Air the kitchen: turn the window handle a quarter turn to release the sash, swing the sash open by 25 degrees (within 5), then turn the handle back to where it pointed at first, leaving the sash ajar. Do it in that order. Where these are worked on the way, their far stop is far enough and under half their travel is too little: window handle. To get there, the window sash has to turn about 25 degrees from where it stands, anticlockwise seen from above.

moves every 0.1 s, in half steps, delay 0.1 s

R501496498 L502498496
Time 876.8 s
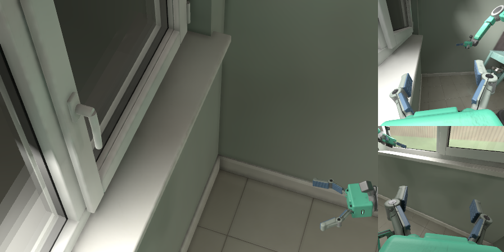C554 R577837431401514498500513599116e671755420 L461817345554509584581466452116e449750243

R499496497
R494496504502500496500 L499496497
R482498516501500492500 L499496497
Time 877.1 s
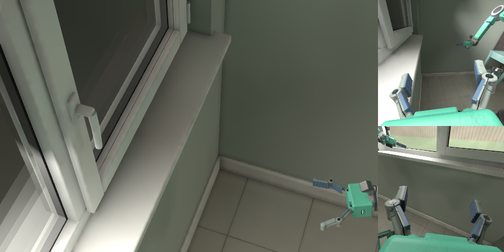C554 R577837431401514498500513599116e670755420 L461817345554510584581466452116e449750243

R468496530503502488500e473492508
R454494541503504484500e468490508
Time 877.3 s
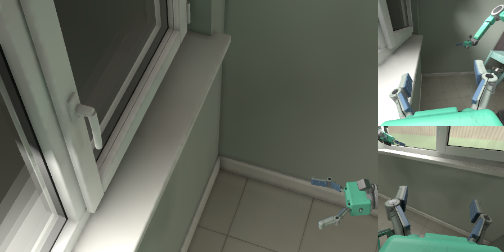C554 R573837435402519499501512599116e668754421 L461816346554510584581466452116e449750243

R443490552502506479500e459484509
R431484559503508477500e448480510
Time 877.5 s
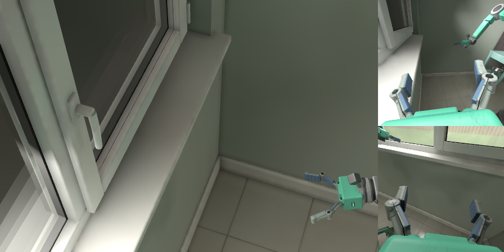C554 R569837439403524500503512599116e664752422 L461816346554510584581466452116e449750243

R415476566501512477500e437478510
R401464568500516474500e429476509
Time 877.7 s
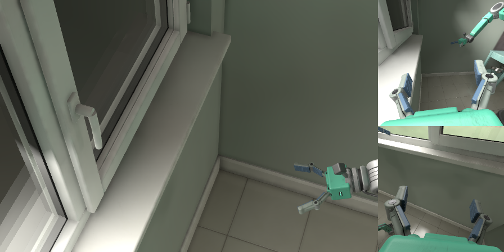C554 R561835446405532503507510599116e658750423 L461816346554510584581466452116e449750243

R390454564500520476500e419476506
R380440557497524477500e411476503
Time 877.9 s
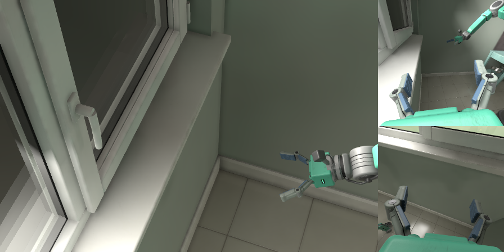C554 R550832454409540508514510599116e650747424 L461816346554510584581466452116e449750243

R371430542492526479500e407480499
R363420524488530482500e404484496
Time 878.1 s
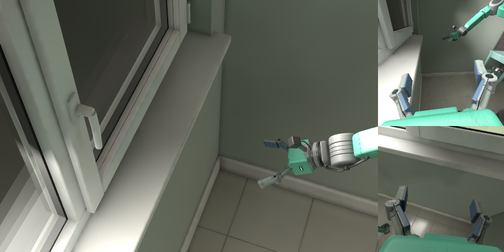C554 R533824461415550517525511596116e640744423 L461816346554510584581466452116e449750243

R363416504484532487500e402486490
R366414482479532489500e397490486
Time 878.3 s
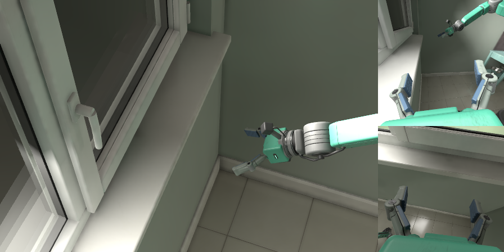C554 R518816462420555523536515592116e631743423 L461816346554510584581466452116e449750243

R371412462474532489500e396492479
R377408436473528491500e397496475
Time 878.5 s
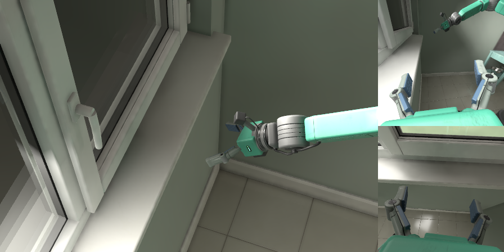C554 R504807459425561526548522585116e620741420 L460817346554510584581466452116e449750243

R383394417482518492500e404496470
R395372411495504496500e415490465
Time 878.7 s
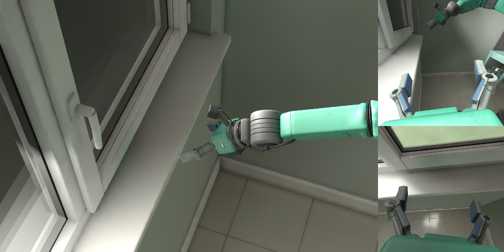C554 R494799453429565527554526580116e611740417 L460817345554509584581466452116e449750243

R412354412512492498500e428486465
R428346419523482501500e441484466
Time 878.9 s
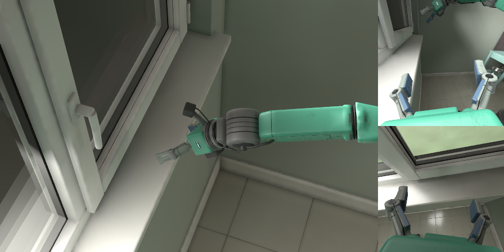C554 R480781441429565527553523581116e603738413 L460817345554509584581466452116e449750243

R444350428527478503500e450482465
R458364436527480503500e455486468
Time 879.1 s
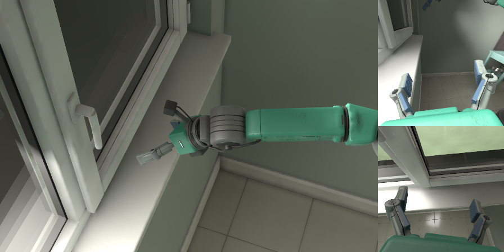C554 R474765433427563528546515587116e599735410 L460817345554509584581466452116e449750243

R473384442523484501500e461488470
R482404451517486501500e467494475
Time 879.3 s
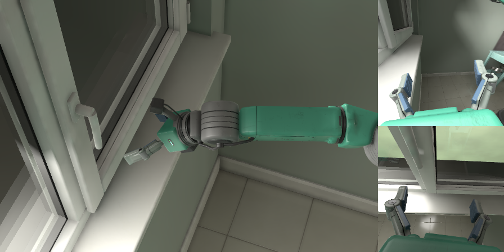C554 R471755428426560528542509590116e595733406 L460817345554509584581466452116e449750243

R489424460513488501500e473494477
R496444470510492502500e477496483
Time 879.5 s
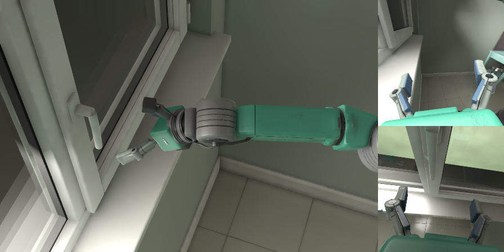C554 R468744422424559528536503593116e593732404 L460817345554509584581466452116e449750243

R500462480508496501500e483500488
R502480490e486502492
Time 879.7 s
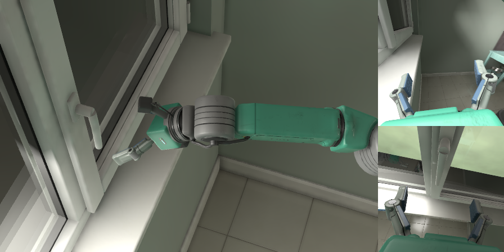C554 R468740419423558528535500594116e592731403 L460817345554509584581466452116e449750243

hold
hold
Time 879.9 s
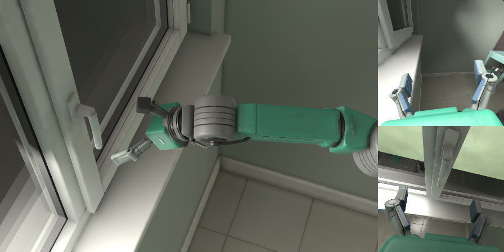C554 R467739419423558528535500594116e592731403 L460817345554509584581466452116e449750243

hold
hold
hold
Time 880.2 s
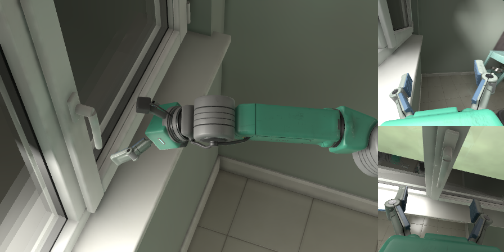C554 R467739419423557528535500594116e592731403 L460817345554509584581466452116e449750243

R509494499500498500500
hold
hold
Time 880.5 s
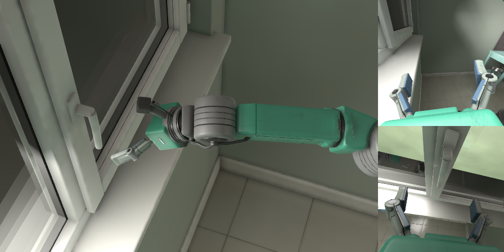C554 R468739419423558528534500594116e592731403 L460817345554509584581466452116e449750243

hold
hold
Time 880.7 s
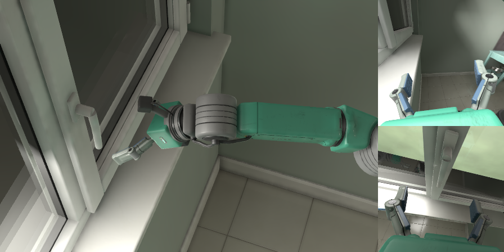C554 R468739419423558528534500594116e592731403 L460817345554509584581466452116e449750243

R484516506500500500460
R462534512499500502460
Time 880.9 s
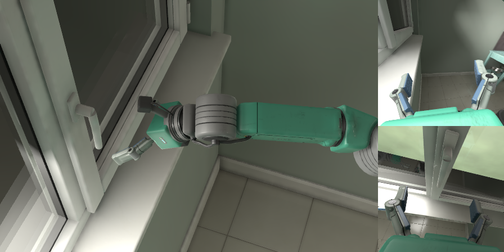C554 R467740420423558528534500594116e591732403 L460816345554509584581466452116e449750243

R447544516499500502460
R446544518
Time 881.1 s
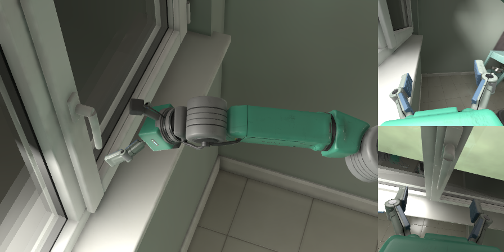C554 R461745422423558527534500594102e585736401 L460817345554509584581466452116e449750243

R455536513502502501460
R467526510502502501475
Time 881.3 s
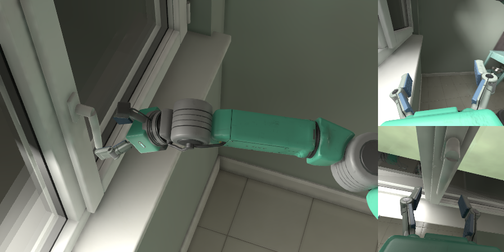C554 R455750423423558528534500594062e579739397 L460817345554509584581466452116e449750243

R479516508
R489510506
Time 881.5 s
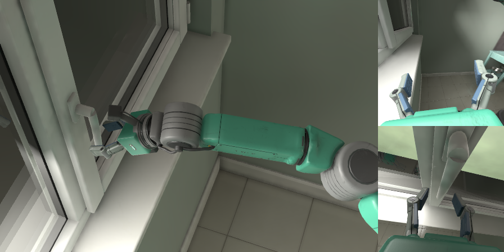C554 R451752424423558528534500594053e576741395 L460817345554509584581466452116e449750243

R498504504
hold
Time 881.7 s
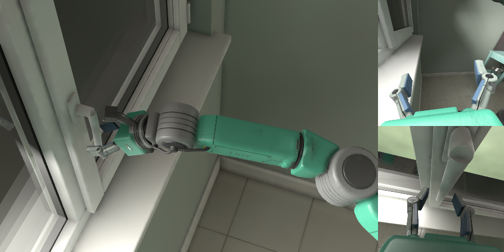C554 R450753425423557528534500594053e574742394 L460817345554509584581466452116e449750243

hold
hold
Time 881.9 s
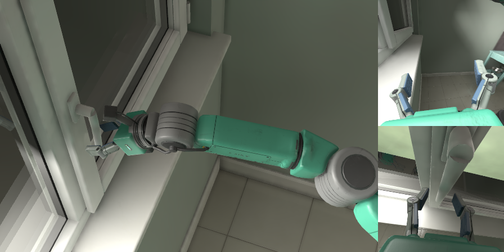C554 R451753425423557528534500594053e574742394 L460817345554509584581466452116e449750243

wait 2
R505498498500500500460
R505498498500500500460
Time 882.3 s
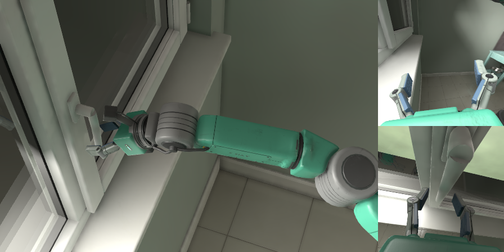C554 R451753425423557528534500594053e574742394 L460817345554509584581466452116e449750243

R505498498500500500460
hold
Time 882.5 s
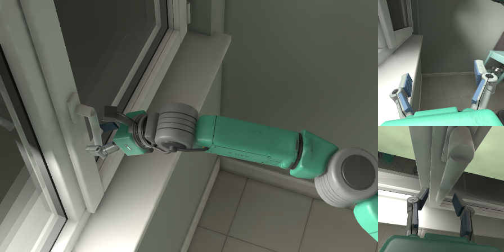C554 R450753425423557528534500594044e574742394 L460817345554509584581466452116e449750243

R507496499499500502460
R507496499499500502467
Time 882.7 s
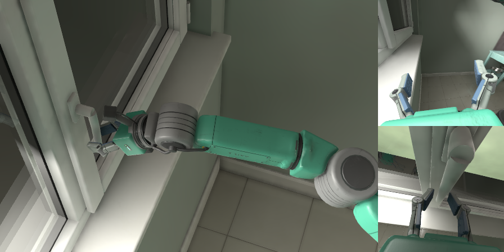C554 R450753425423557528534500594018e574742394 L460817345554509584581466452116e449750243

hold
R507496499500500500500
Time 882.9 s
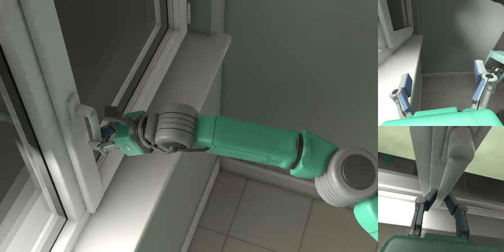C554 R450753425423557528534500594018e574742394 L460817345554509584581466452116e449750243

R508496506508500497500
R514494517518498493500
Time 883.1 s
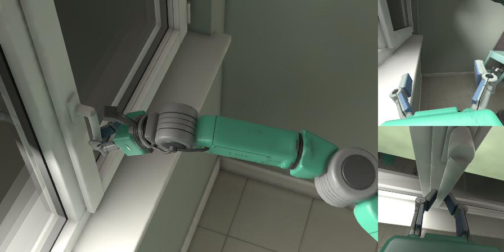C554 R450753425423557529534498594018e574742394 L460817345554509584581466452116e449750243

R520492530531500489500
R524490545538502488500
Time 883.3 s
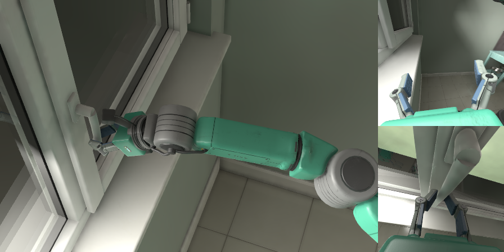C554 R450753425425557533532488594018e574741393 L460817344554509584581466452116e449750243

R529484558540502487500
R532480573542504488500
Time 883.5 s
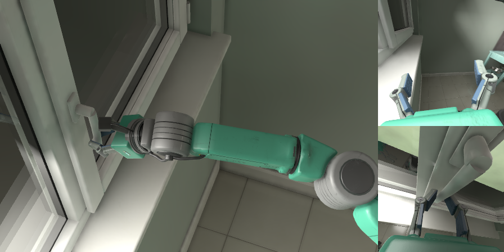C554 R451753426428556540529472591020e574740392 L459817343554509584581466452116e449750243

R536472579544506489500
R535464576543506490500
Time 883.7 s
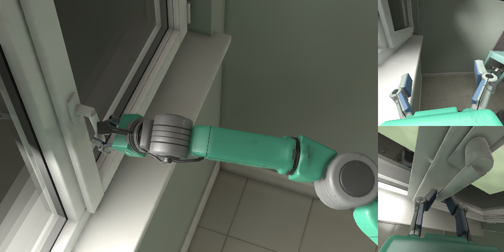C554 R452752431431554548527458586019e574739392 L460817344554509584581466452116e449750243

R532460568545506491500
R531456559545506491500
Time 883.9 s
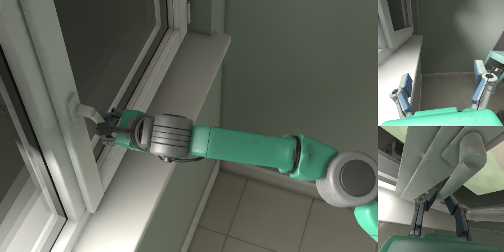C554 R454750435433550555525445579018e575738392 L460816345554509584581466452116e449749243

R527452553545506491500
R527448549543504490500
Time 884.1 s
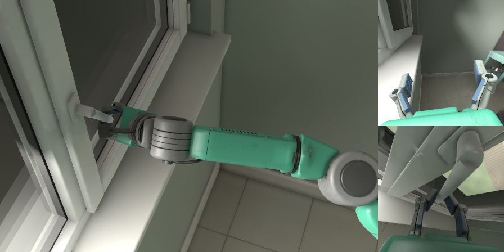C554 R455748437436545562522433571018e575737391 L460817345554509584581466452116e449749243

R525446543545504491500
R522444540544504493500
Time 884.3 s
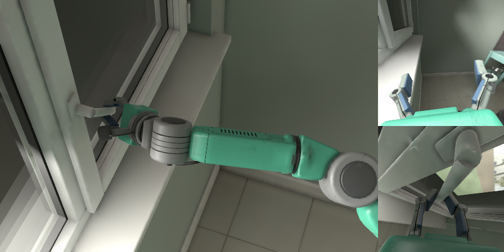C554 R456746439437541567519425564018e575735390 L460817345554509584581466452116e449749243

R520442535544504493500
R520440530544502493500
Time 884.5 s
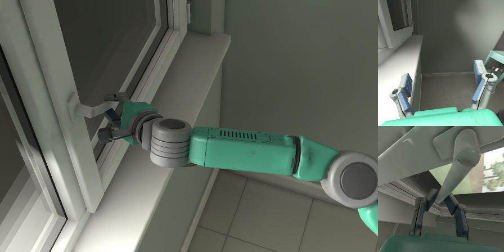C554 R456744441439534572516416553018e575734389 L460817345554509584581466452116e449749243

R518438525545502491500
R516436522545502491500
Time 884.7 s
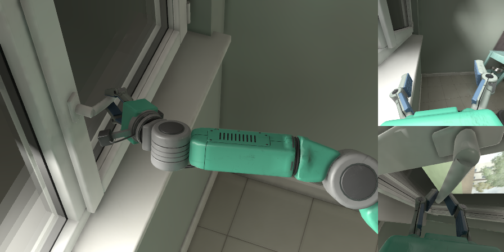C554 R457741443441525577510408538018e575733388 L460817346554509584581466452116e449749243

R514434517545502491500
R512432512545500491500
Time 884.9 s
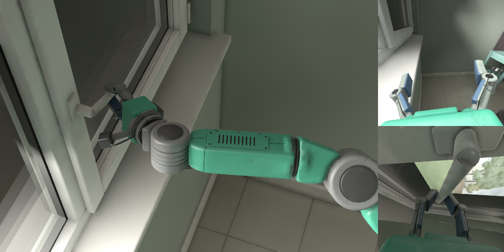C554 R457737444442517580505403524018e575732387 L460817346554509584581466452116e449749243

R511432509544500493500
R509436504542500494500
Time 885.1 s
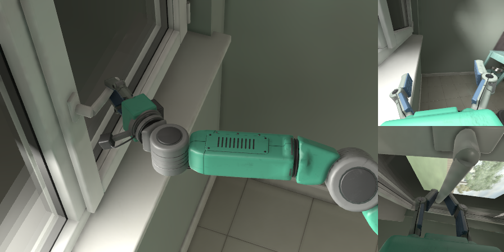C554 R458735445442509581501401512018e575731386 L460817346554509584581466452116e449749243

R508442501532500496500
hold
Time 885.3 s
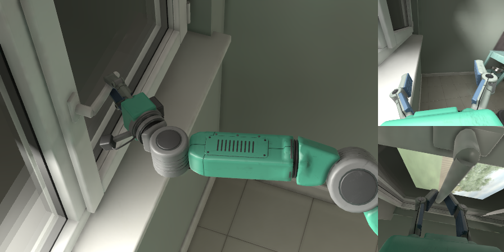C554 R458733445442505581498400505018e574730385 L460817346554509584581466452116e449750243

R507458499511500505500
hold
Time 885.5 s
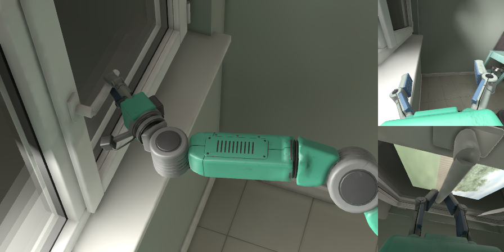C554 R458733445442504582498400504018e574730385 L460817346554509584581466452116e449750242

hold
R518460495507498505500
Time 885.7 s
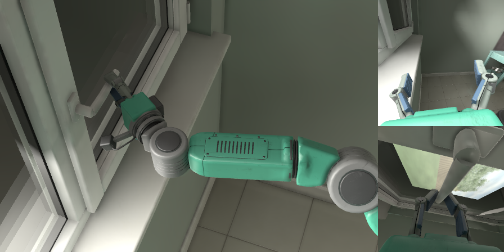C554 R458733445442504582498400503018e574730385 L460817346554509584581466452116e449750242

R532462492507494505500
R556464487507492505500
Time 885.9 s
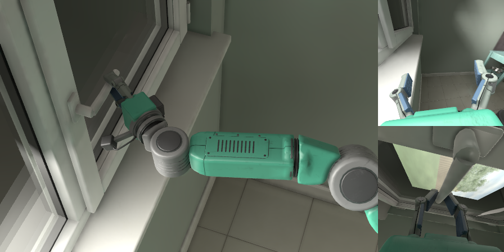C554 R458733445440504580498400503018e578727387 L459817346554509584581466452116e449750242

R580466482507488505500
R597462481507486505500
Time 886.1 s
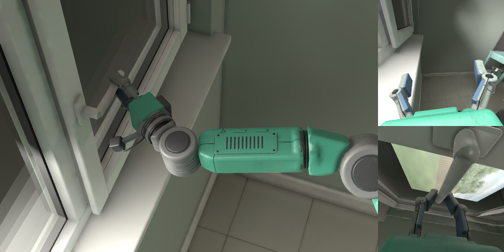C554 R467733443435503576499400502018e586722391 L459817346554509584581466452116e449749242

R605468484505484504500
R605474489505482504500
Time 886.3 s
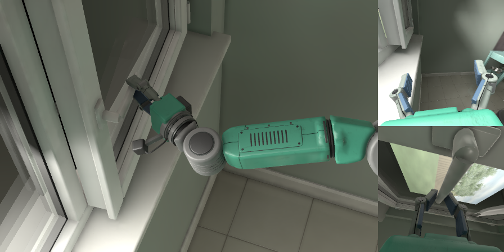C554 R478732441430502572499400502018e598716396 L460817346554509584581466452116e449749242

R603480492505482504500
R599482497503482503500
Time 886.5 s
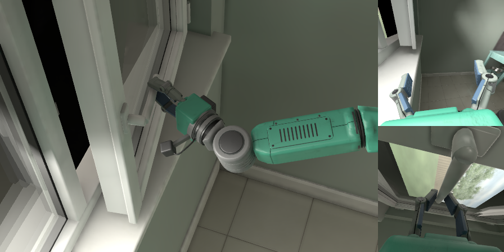C554 R486732441426502567499400502018e611714401 L460817346554509584581466452116e449749242

R598482501503484503500
R596482504503484503500
